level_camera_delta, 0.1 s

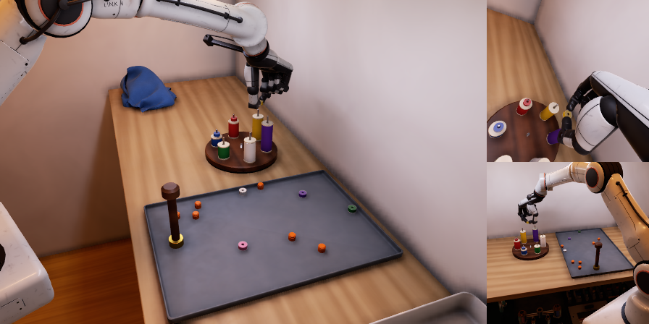R 54 449 1029, 1 100 1, 47 -2 88, 5, tips 24 48 154, 25 85 156, 9 64 89, -14 60 80, -31 60 72. Base. Camera 603, 0 53 85, 100 -1 0

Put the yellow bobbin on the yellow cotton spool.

R499513538501500499495t500505498i500495498m500500500r500500500l501499501 B500500500
